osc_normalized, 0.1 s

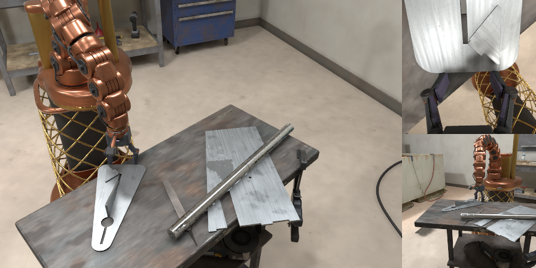R 564 65 803, -1 0 -100, -41 -91 1, 74. Camera 1507 -59 1612, -73 32 -60, 40 92 0

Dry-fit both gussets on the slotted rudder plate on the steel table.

[0.048, -0.041, -0.001, 0.004, -0.005, 0.035, -0.55]
